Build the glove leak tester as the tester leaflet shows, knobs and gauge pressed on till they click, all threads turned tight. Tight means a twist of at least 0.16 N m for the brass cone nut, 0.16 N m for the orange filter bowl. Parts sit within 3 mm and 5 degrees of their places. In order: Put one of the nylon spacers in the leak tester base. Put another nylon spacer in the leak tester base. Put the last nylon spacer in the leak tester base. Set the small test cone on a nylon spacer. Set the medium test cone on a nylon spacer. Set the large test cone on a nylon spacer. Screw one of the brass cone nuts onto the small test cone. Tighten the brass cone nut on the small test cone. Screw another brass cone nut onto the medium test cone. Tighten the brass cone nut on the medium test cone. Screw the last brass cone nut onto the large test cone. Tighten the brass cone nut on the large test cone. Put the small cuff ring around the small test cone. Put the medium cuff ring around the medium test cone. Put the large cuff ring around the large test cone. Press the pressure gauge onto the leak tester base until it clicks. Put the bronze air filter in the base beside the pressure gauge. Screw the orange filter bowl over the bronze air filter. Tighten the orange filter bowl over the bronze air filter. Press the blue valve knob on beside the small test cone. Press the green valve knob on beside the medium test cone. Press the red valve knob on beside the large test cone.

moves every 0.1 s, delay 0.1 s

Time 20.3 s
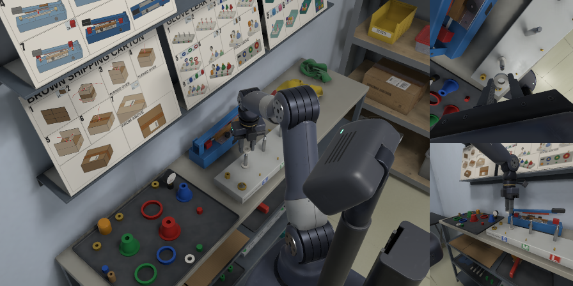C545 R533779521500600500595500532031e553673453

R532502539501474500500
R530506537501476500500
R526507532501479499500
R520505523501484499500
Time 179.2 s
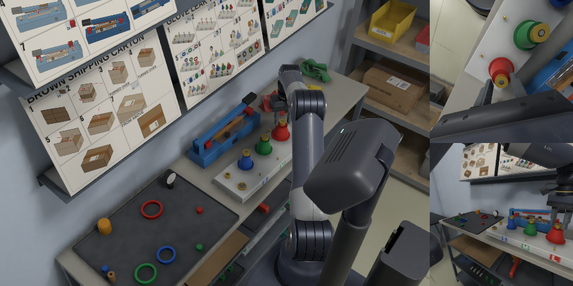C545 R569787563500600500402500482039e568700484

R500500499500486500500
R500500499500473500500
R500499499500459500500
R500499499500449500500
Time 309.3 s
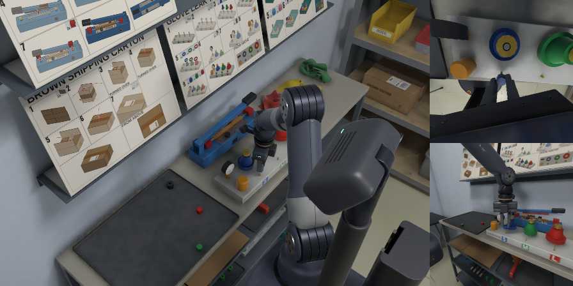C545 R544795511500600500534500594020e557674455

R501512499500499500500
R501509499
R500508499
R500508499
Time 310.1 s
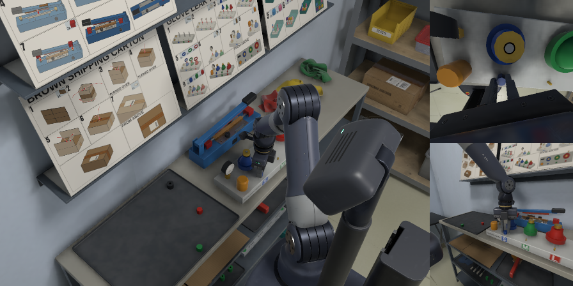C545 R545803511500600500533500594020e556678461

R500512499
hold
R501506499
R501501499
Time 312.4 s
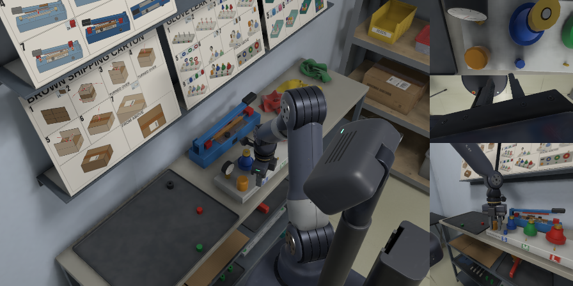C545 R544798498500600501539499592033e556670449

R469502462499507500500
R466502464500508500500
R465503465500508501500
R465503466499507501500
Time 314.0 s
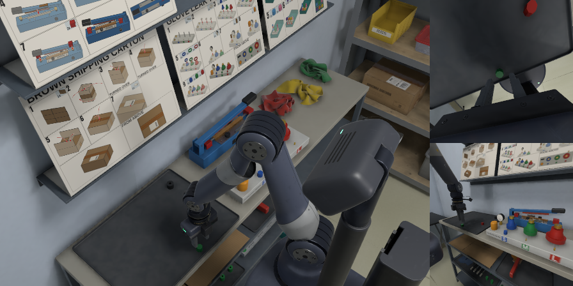C545 R491803439501600501574499568036e529671424

R500500500
hold
hold
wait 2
R502499501
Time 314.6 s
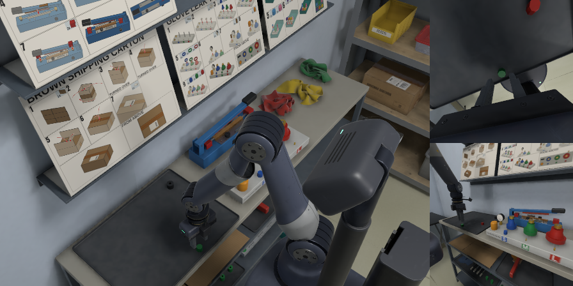C545 R490803438500600500574500567036e529671423

hold
hold
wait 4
R500507500
R500514500
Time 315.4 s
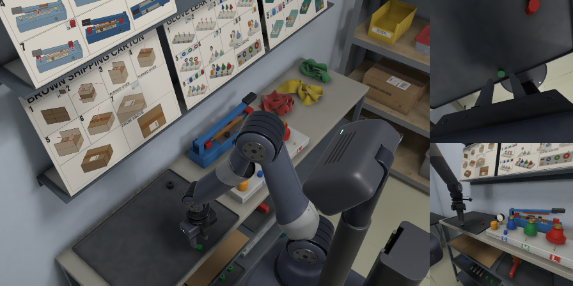C545 R490803438500600500574500567036e529671424

R501518500
R501519500
R501516501
R501511501
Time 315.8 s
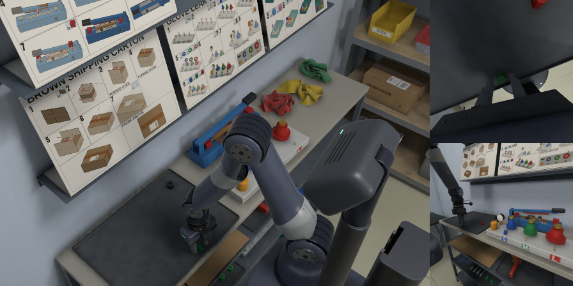C545 R490811438500600500574500567036e522675426

R501506500
hold
hold
R501499500500500500474
hold
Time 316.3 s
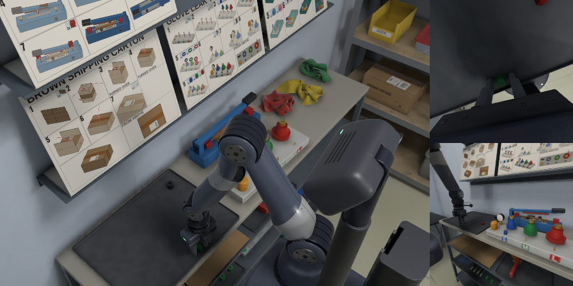C545 R490813438500600500574500567036e520677427

hold
hold
hold
hold
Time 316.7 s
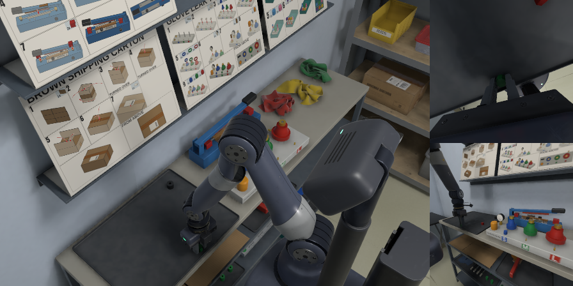C545 R490813438500600500574500567021e520677427

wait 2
R504495504500501500500
R510489509
R521487519500502501500
R530487528500503500500
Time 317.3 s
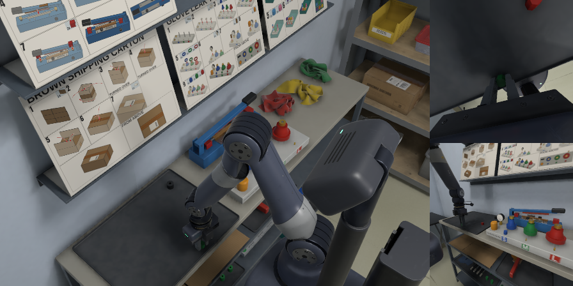C545 R493810441500600500575500566020e522675428

R536487533500503500500
R539486535501503500500
R540485536501504499500
R539486535501504499500
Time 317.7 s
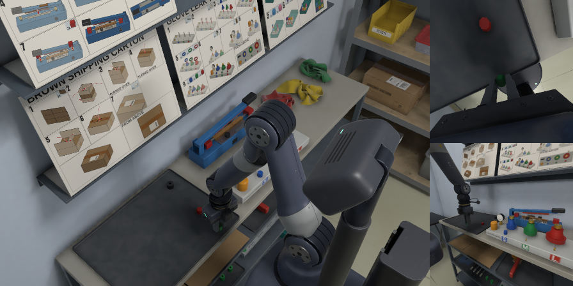C545 R506805454499600500578501563020e535670433

R539486537500504499500
R539486537500504499500
R539486536501503499500
R539486537501503500500
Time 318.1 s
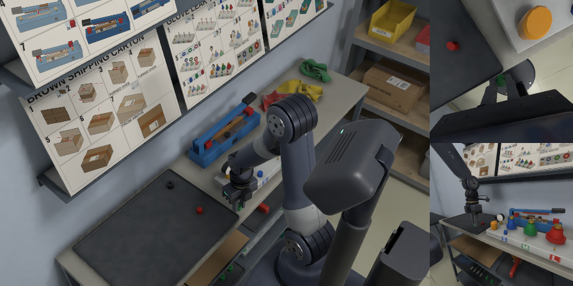C545 R525799471500600499582501557020e548667437

R538487538500504499500
R537489539500504499500
R536492542501504499500
R532495544501504499500
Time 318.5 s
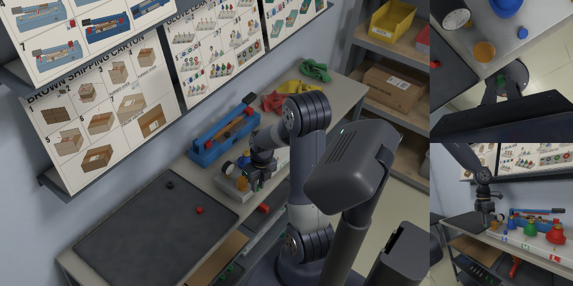C545 R541793488499600499585501553020e557667440

R528499547500503499500
R526502548500503499500
R524505550501504500500
R522506549501504500500
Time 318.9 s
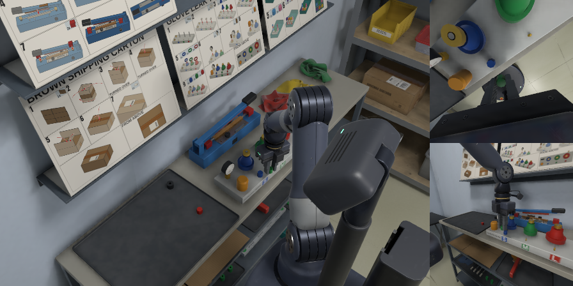C545 R552793506500600499587500549020e561671451

R520506546501503500500
R518505542501503500500
R513503530
R508502519500501499500
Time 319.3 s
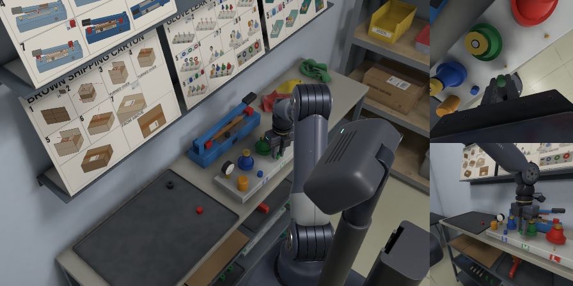C545 R562796528499600500590501544020e565680465

R504501509
R501500502
hold
hold
hold
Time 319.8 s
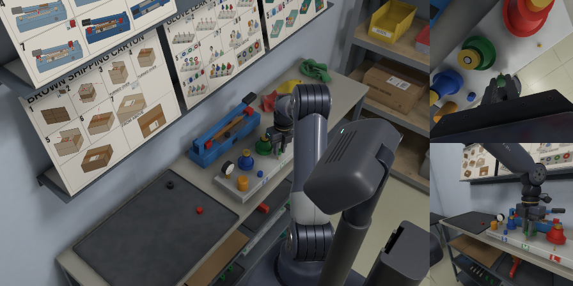C545 R563796532500600500590500543020e565682468

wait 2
R499500498
hold
R500499499
hold
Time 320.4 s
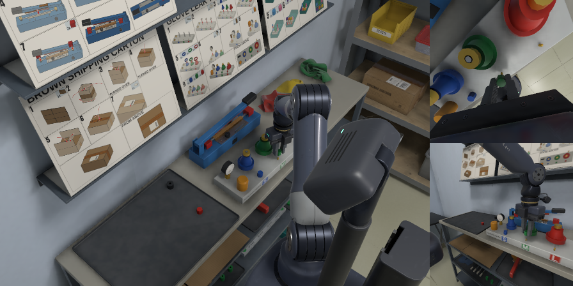C545 R563796531500600500590500543020e565682468

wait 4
R500506499
R500512499
R501512499
R501510499
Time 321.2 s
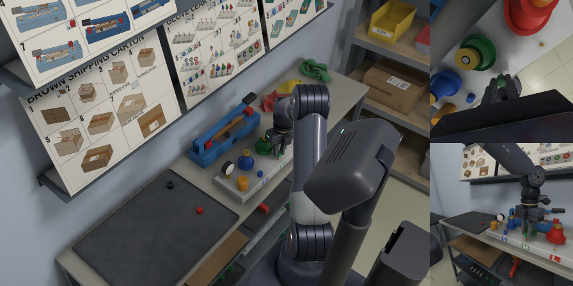C545 R563799531500600500590500543020e565683469

R500509499
R500508499
R500508499
R500509499
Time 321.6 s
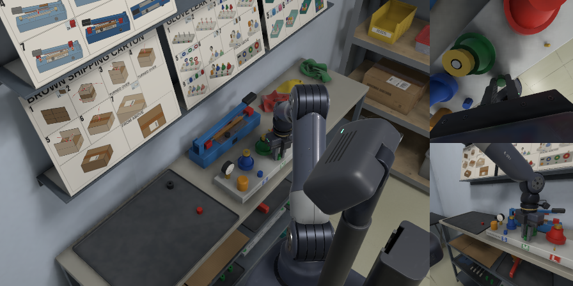C545 R563803531500600500590500543020e565685471

R500509499
R500513499
R500513499
hold
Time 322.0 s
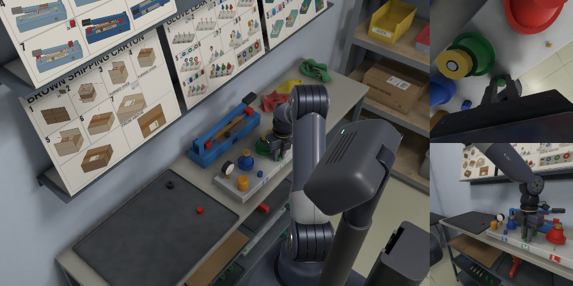C545 R563804531500600501590500543020e565686472

R500508499
R500503499
R500500499
R500497499
hold
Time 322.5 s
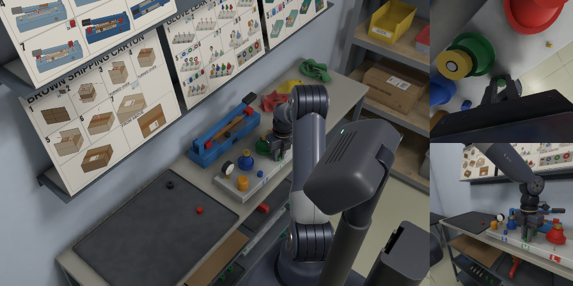C545 R563804531500600500590500543020e565686472

hold
hold
R500497499500500500513
hold
hold
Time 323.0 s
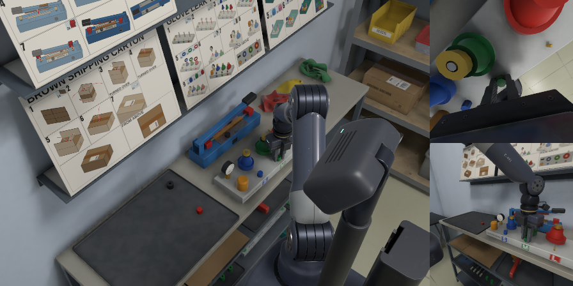C545 R563804531500600500590500543025e565686472

R500499499
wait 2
R499492498
R497485496
R489484488500497500500
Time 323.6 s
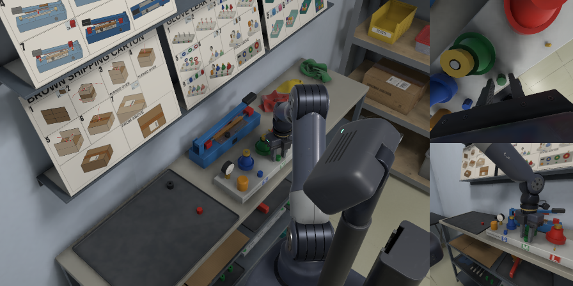C545 R563802531500600500590500543033e565685471

R480486479500494500500
R471486472500492500500
R466484467500490500500
R465485465500490500500
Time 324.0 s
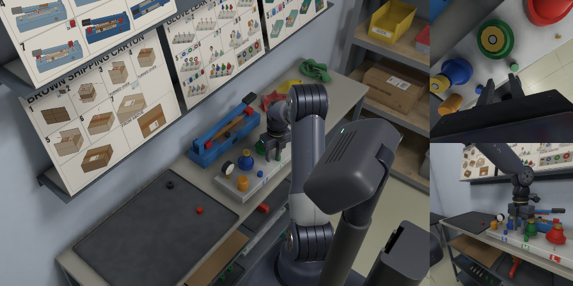C545 R555796523500600500587500550033e561678463

R463486465500490501503
R463488467499490501500
R466490471499490500500
R472494477500492500500
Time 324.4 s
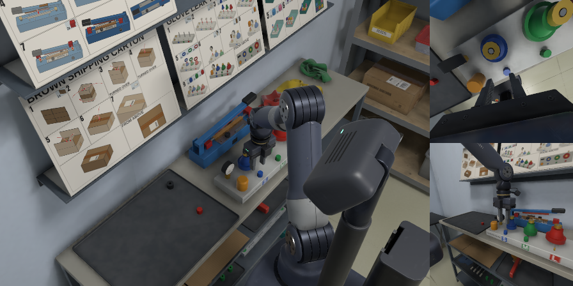C545 R539790508500600500578500563036e556672451

R479496483500495501500
R483498487499496501500
R483498488499496500500
R474501482500494500500
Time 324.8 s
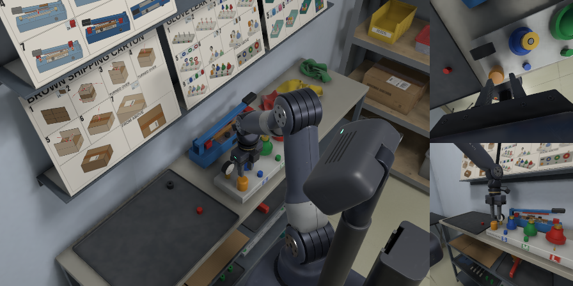C545 R529788500500600500571500570036e552669445

R464504475500491500500
R460509473500490500500
R458514474500490501500
R459518476499491501500
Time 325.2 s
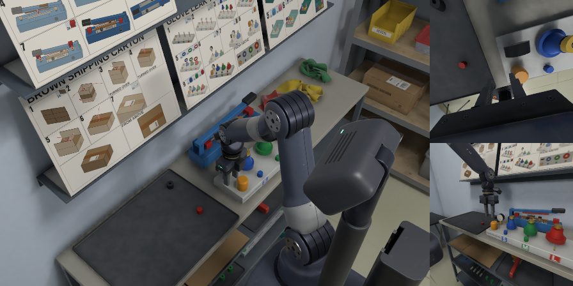C545 R514790490501600500563499578036e546670442

R460521477499491501500
R462521479500492501500
R467518482500493500500
R475513486500494500500
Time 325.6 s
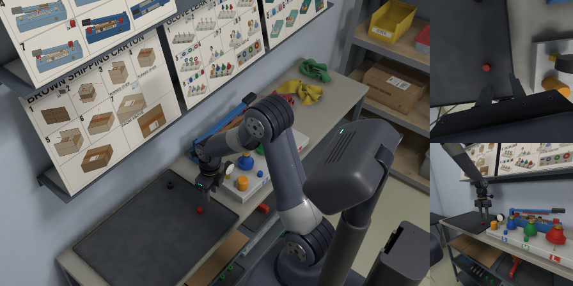C545 R499797481500600500553500585036e534674442

R485508491500496501500
R494504496
hold
hold
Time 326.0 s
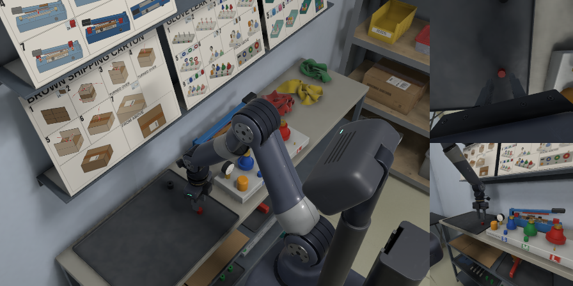C545 R489803475500600500546500589036e528677442

hold
hold
hold
R501499500
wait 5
R501506500
R502513501
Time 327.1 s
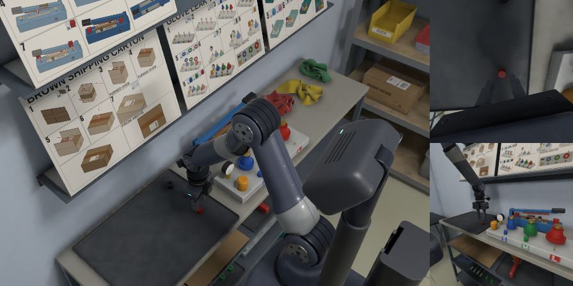C545 R489803476500600500546500589036e528677442

R502518501
R501519500
R501516499
R501512499
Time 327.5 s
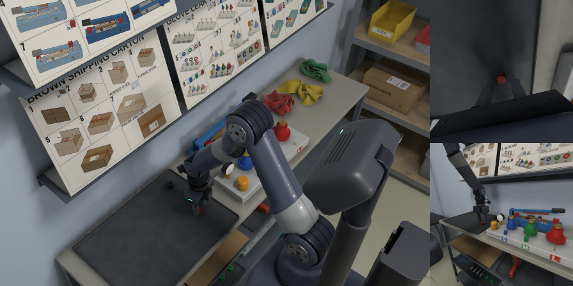C545 R489811476500600500546500589036e524681446

R501506500
hold
hold
R501499500500500500474
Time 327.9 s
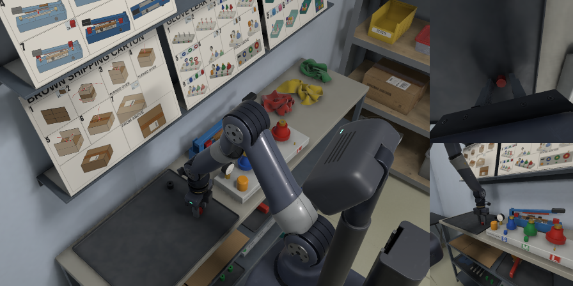C545 R489813476500600500546500589036e523683447

hold
hold
hold
hold
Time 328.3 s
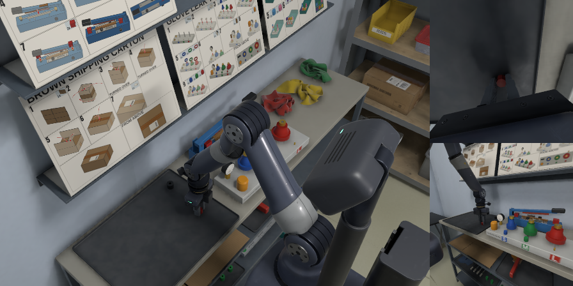C545 R489813476500600500546500589021e523682447

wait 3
R504493502
R509485505
R520477512500499500500
R529472518
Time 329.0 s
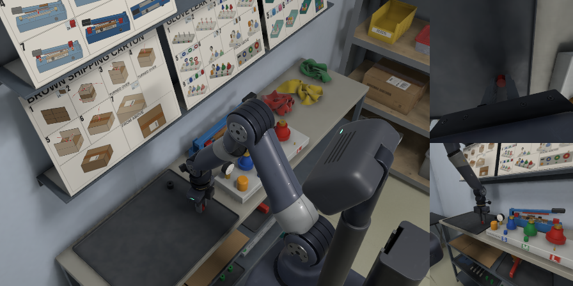C545 R492809478500600500546500589020e525681447

R534469521500499500500
R535469522
R536468523500498499500
R536468524
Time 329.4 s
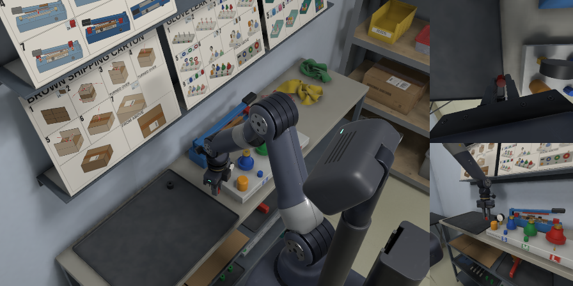C545 R504797486499600500545500589020e538673445

R537471524500499500500
R538475526500499500500
R539481529500498500500
R539489531500498499500
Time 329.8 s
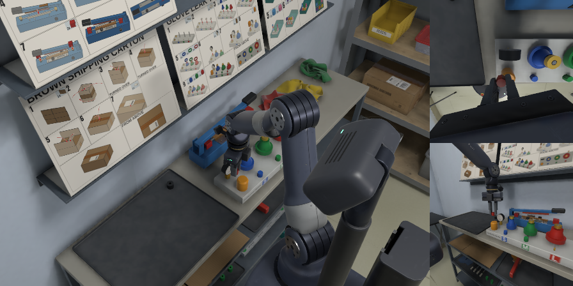C545 R523784498499600500542501591020e550669442

R539498533501498499500
R540505534
R539509534500499500500
R538511534500498500500
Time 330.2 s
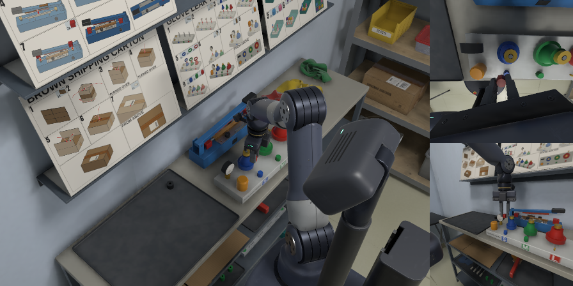C545 R538783511500600500540500592020e556671449

R538512534
R538512534501498499500
R537511534
R538511534
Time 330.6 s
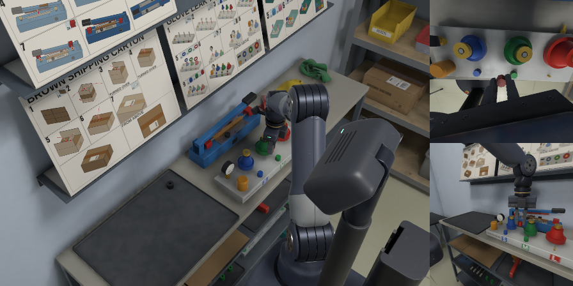C545 R556788529500600500537500593020e562677461

R538512534500498500500
R537512534
R535511531501499500500
R531509527501499499500
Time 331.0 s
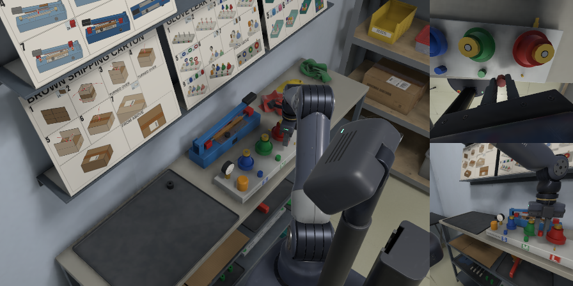C545 R573794544500600499535501594020e569687473

R522506520501499499500
R514504513
R507501506
hold
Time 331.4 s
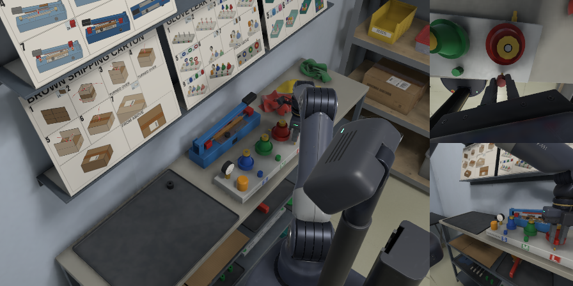C545 R582796552500600500534500594020e574694479

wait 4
R499499499
hold
R499499498
hold
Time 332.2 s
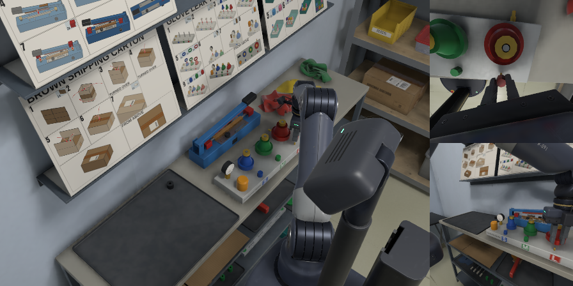C545 R582796552500600500534500594020e574694480

hold
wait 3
R500506499500499500500
R501512499
R501512499
